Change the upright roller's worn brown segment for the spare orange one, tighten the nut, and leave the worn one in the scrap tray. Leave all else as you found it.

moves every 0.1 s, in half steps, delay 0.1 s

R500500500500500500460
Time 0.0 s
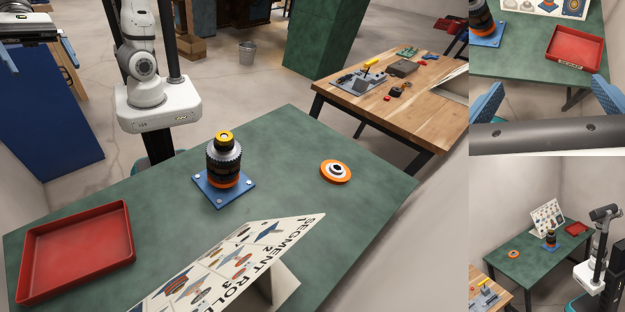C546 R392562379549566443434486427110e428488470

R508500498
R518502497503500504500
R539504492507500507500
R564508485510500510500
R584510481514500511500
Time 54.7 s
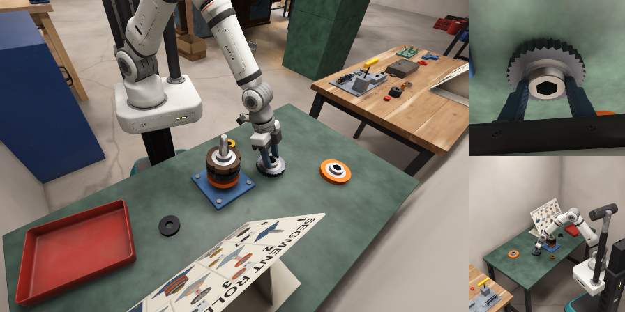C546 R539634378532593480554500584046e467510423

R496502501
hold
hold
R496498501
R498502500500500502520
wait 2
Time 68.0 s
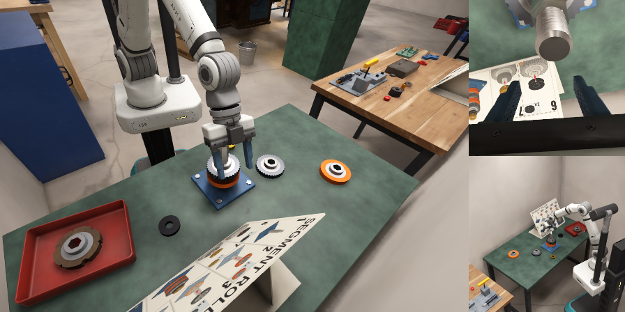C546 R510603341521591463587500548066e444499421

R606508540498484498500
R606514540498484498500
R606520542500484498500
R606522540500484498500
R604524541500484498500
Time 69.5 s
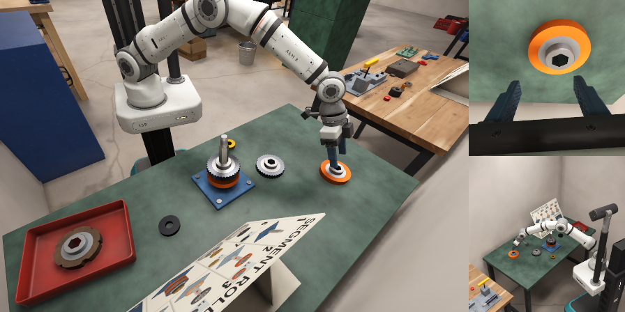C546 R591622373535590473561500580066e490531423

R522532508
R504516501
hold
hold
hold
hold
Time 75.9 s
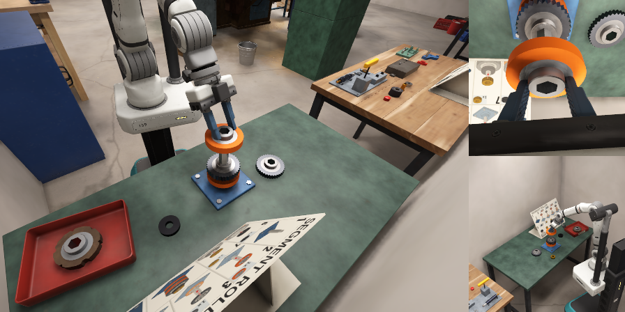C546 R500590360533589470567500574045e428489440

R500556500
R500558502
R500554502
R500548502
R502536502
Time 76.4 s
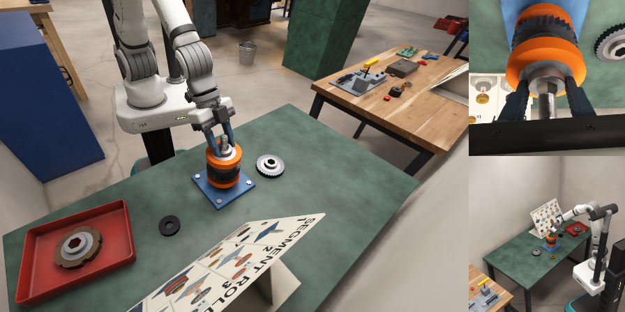C546 R500605360533589469568500574045e434492433

R502524502
R500510502
hold
hold
R500504502
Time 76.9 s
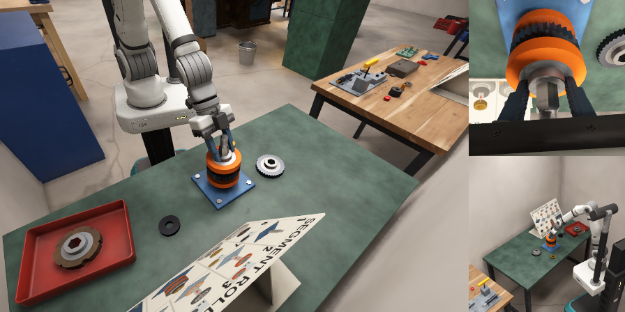C546 R500609359533589469568500574045e436493430

R502504502500500500521
R502502502
hold
R500500500
hold
hold
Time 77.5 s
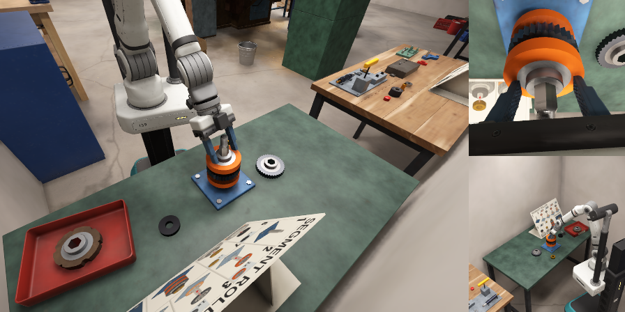C546 R500609360533589469568500574066e436493430

R500498500
R500488500
R500472500
R500446502
R503422504
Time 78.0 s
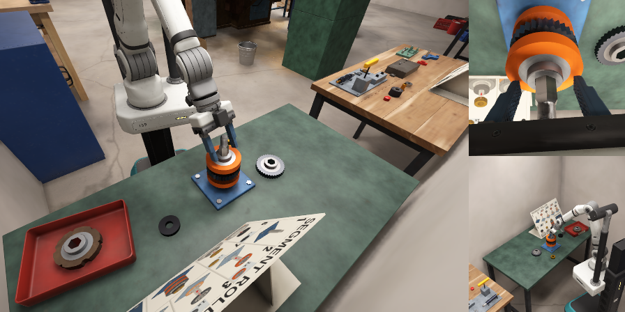C546 R500605360533589469568500574066e435492432

R511408506502498502500
R525410511
R545432520500496502500
R563464528500494502500
R578502533503492504500
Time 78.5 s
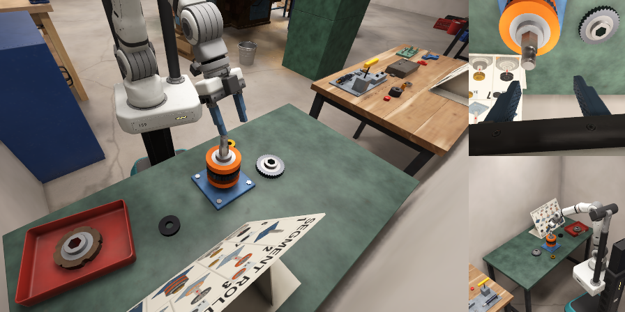C546 R507585363533590471566500575066e429489440

R585534536503490504500
R581558537503490504500
R572572533502490502500
R562582526502492502500
R554590524502492502500
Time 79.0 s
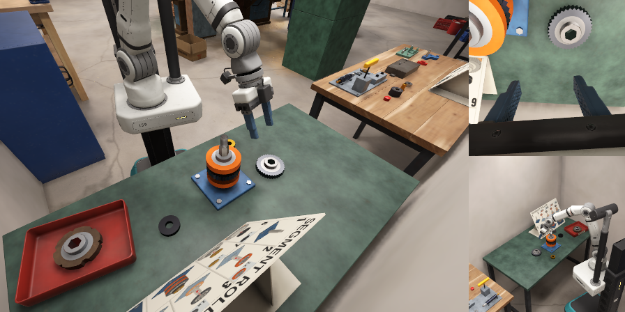C546 R527597372532591475559501580066e442493435

R549592523502492502500
R545594522502492502500
R536590517502494502500
R525582511502494502500
R514560507
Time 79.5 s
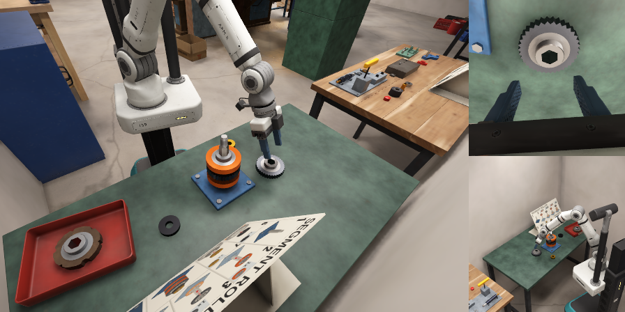C546 R538621378532593479555500584066e460503427

R507538503
R502516502
hold
hold
hold
hold
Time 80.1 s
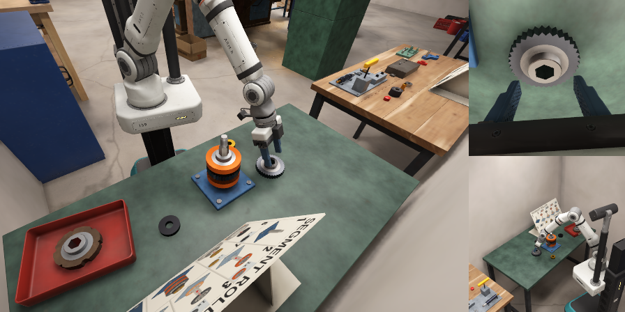C546 R540629378532593480553500585066e465507425

R498512500
R498524498
R498532498
R498530498
R498518500
hold
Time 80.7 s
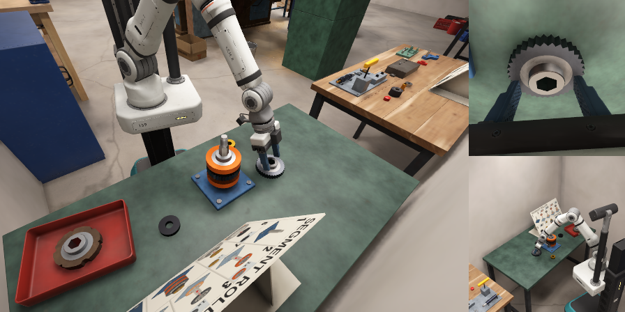C546 R539634378532593480553500585066e468510423

hold
R500500500500500500460
R500500500500500500460
R500500500500500500460
R500498500500500500460
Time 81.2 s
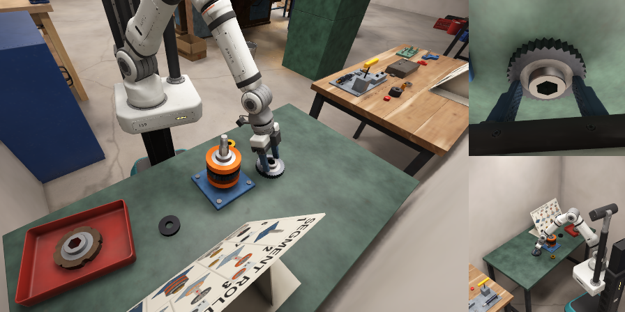C546 R539635378532593480553500585058e468510422

R500500500500500500460
R500500500500500500460
R500498500500500500490
R500492500500500500490
R500484500500500500490
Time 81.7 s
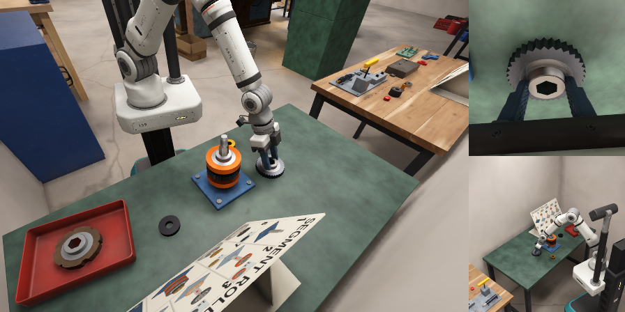C546 R539635378532593480553500585046e468510422

R500470500
R500458500
R498460500
R498466502
R498476502
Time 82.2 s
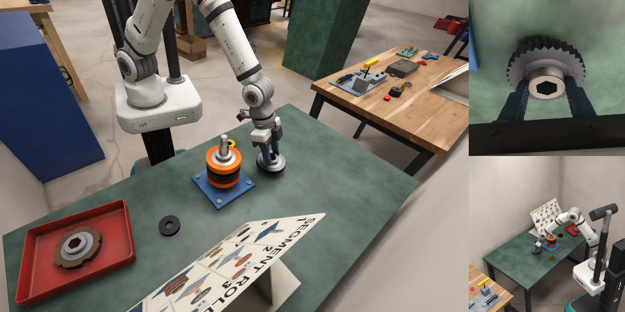C546 R539629378531593480553500585046e465508424

hold
R498494500
hold
R498492500
R492480500
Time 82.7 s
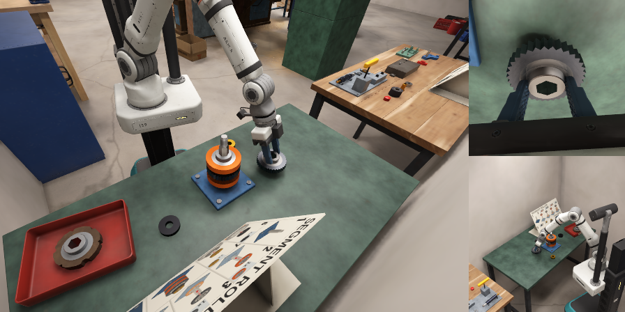C546 R539628378531593480553500585046e464507425

R487466496500502498500
R476440493500506498500
R469416488500510500500
R460400483498510500500
R455394480498510498500
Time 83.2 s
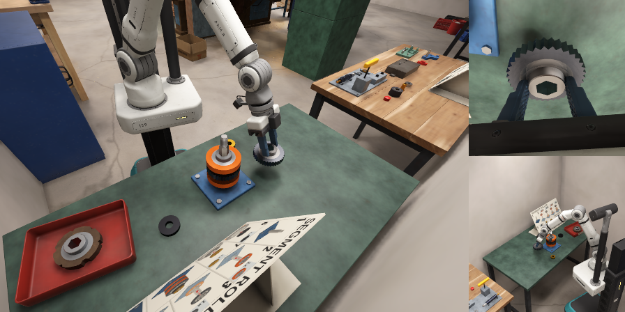C546 R534615376530593479557500582046e457502428

R453392481500512498500
R449394480500512498500
R444398476500512500500
R437404472498514500500
R426416468498514500500
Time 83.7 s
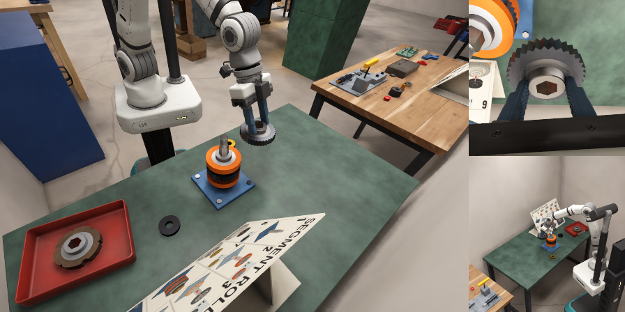C546 R521589370528593476566500576046e441493436

R417434463500514498500
R415464464500512498500
R422494467498510500500
R449514478
R475520489500504500500
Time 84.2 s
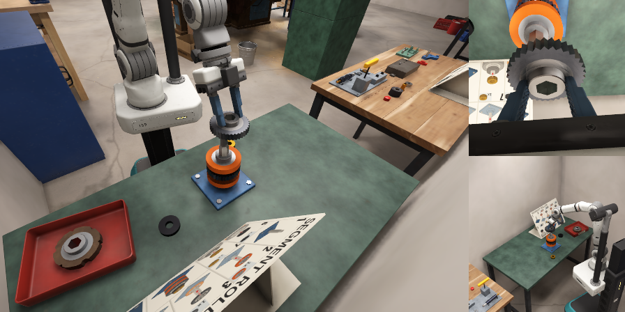C546 R501580360526593472573500568046e429489441

R493512497
hold
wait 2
R498494502
hold
R496498503
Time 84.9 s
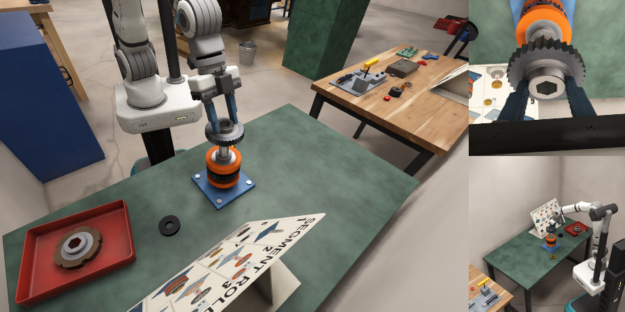C546 R500584360525593472574500567046e429489440

R496504501
R496514501
R498522500
R498532502
R498540502
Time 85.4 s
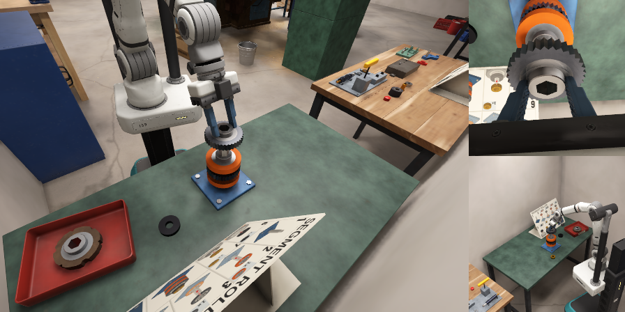C546 R500588359525593472574500567046e430490438

R498544502
R500542502
R498532502
R498520502
R498508502
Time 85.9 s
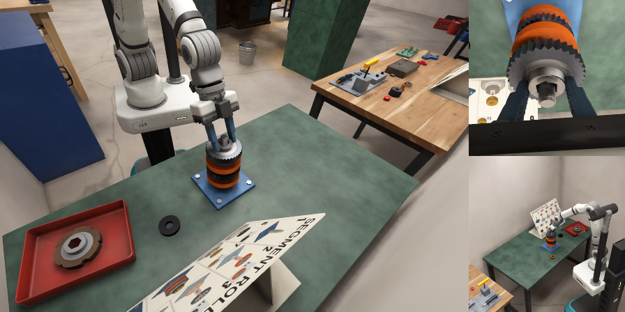C546 R500600360525593472574500567046e434492434

R498500502
hold
hold
R498498502
R498502502500500500520
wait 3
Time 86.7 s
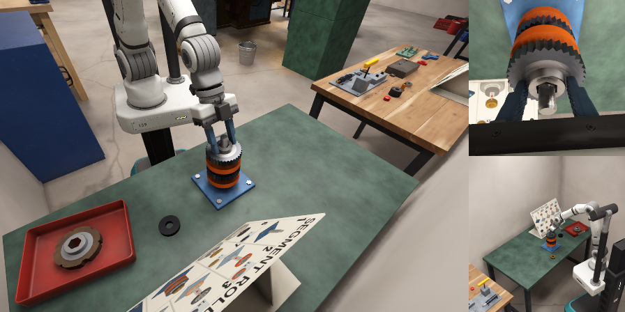C546 R499601360525593472574500567053e434492433

hold
hold
R500498500500500500511
R500488500
R498472498
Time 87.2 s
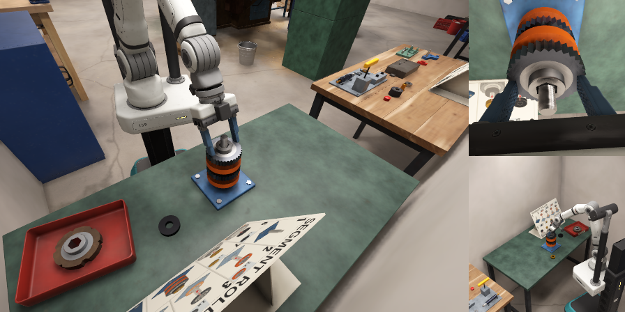C546 R499601360525593472574500567077e434492433

R490446500500502500500
R477430498500504500500
R455438499500506500500
R433460493500510500500
R416494480502514502500
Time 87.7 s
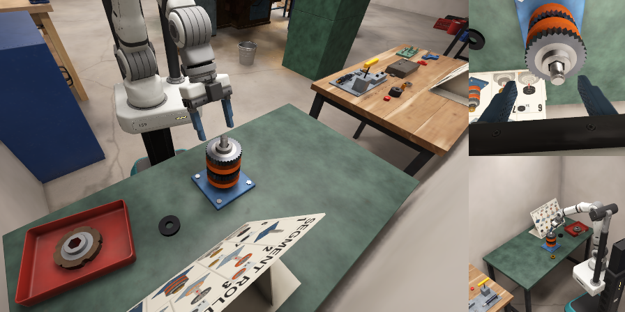C546 R493588359525593471576500565076e428489440

R410524467502516502500
R421548450500516500500
R437562441500518500500
R454570432500518502500
R463576428500516502500
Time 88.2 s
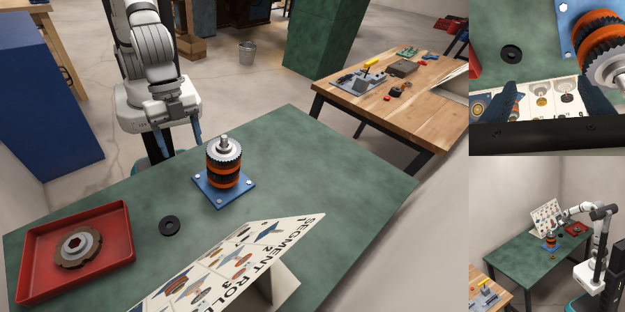C546 R473597348520593469585499553076e425489436

R471578428500514500500
R480578429500514500500
R484580428498514502500
R486582431498512502500
R489582443500512500500
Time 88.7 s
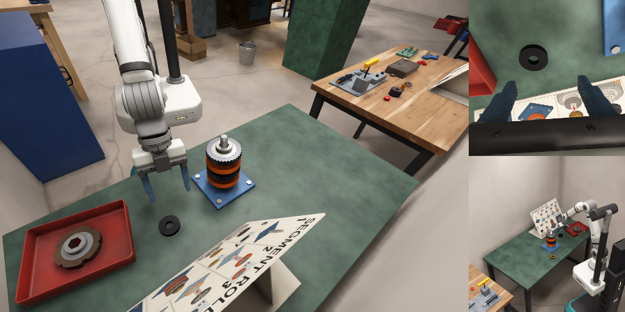C546 R467618329515593467591500541076e431498414

R491576455500510500500
R495558474498506500500
R498538490
R500516498500502500500
R500504500
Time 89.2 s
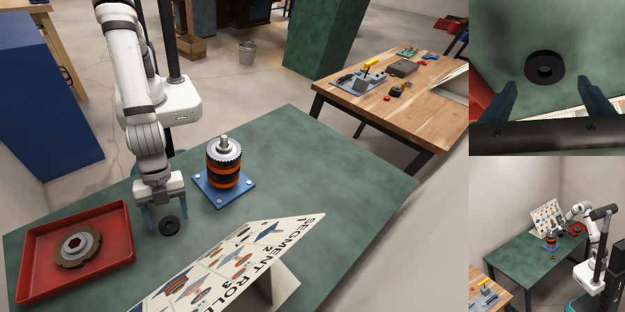C546 R465634321513593466593500536076e435508399

R500500500
hold
R500502500
R498510500
R498522502
R498528502
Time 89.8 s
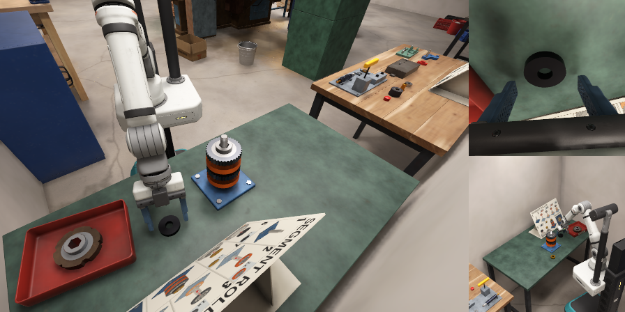C546 R465635321513593466594500535076e436509398

R498526502
R498516500
hold
hold
R500498500500500500460
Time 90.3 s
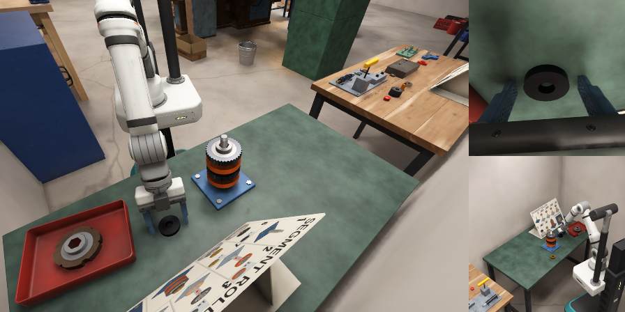C546 R465640321513593466593500535076e436512395

R500498500500500500460
R500498500500500498460
R500500500500500498460
R498500500500500500460
R500500500500500500490
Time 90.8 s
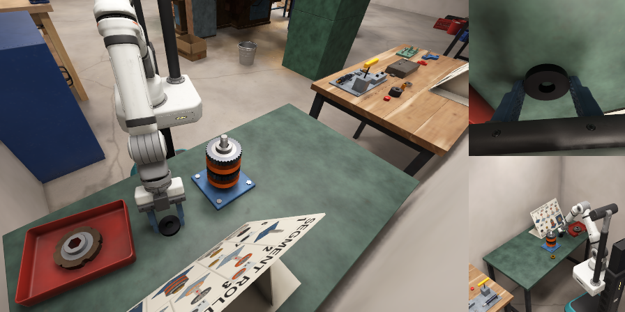C546 R465640321513593466593499536056e436512395

R500500500500500500490
R500494500500500500490
R500486500
R500472500
R500464500
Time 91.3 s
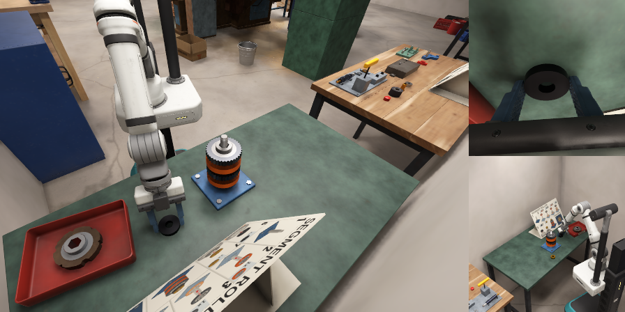C546 R465639321513593466594500535055e436511396

R500468500
R500476502
hold
hold
hold
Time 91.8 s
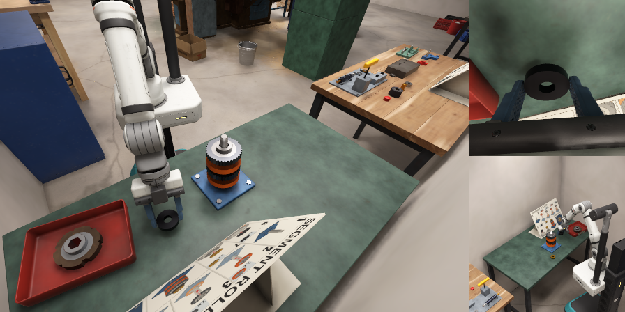C546 R465632321513593466593500535055e435508399

R503488505
R509474513498496500500
R521452522498492500500
R531434533500490500500
R537418542500488500500
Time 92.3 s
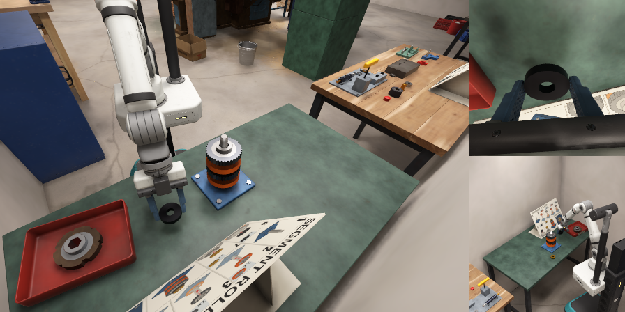C546 R468626324514593466592500539055e434505403

R538412546500488500500
R540410545500486500500
R541410545502486500500
R544410546502486500500
R547412550500486500500
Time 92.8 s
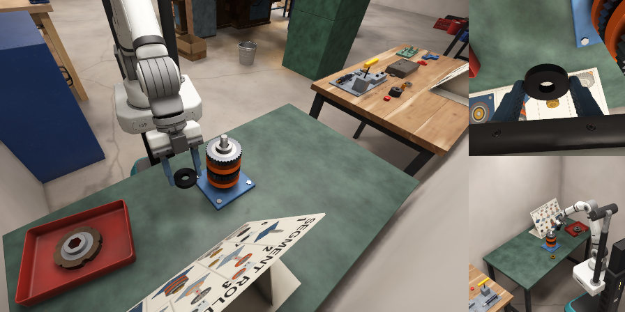C546 R478603336518593468587500549055e432495421

R547418554500486500500
R550424555500486500500
R555436560500484500500
R560454564500484500500
R555490560500486498500
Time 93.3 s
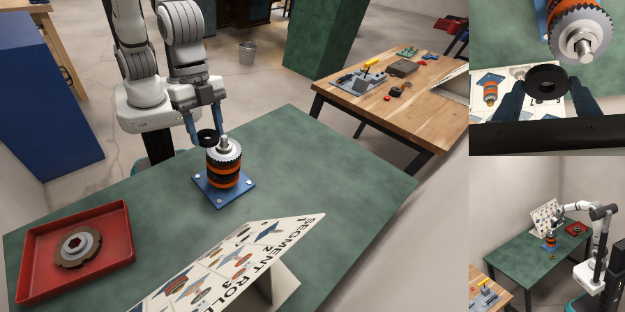C546 R492583351522593471579501561055e429490436

R546520548502490498500
R528532529502494500500
R513530514500496500500
R503516504
hold
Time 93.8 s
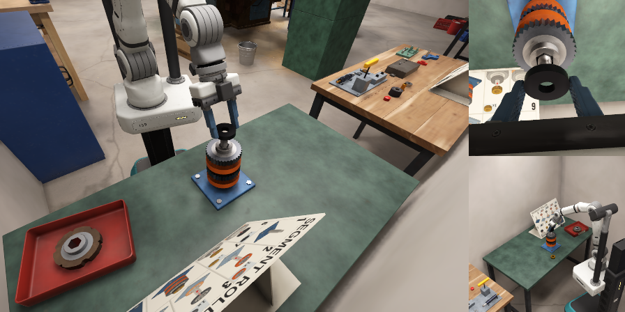C546 R500588360524593473575500566055e431490438

hold
hold
R498506500
R496514501
R496522501
R498524500
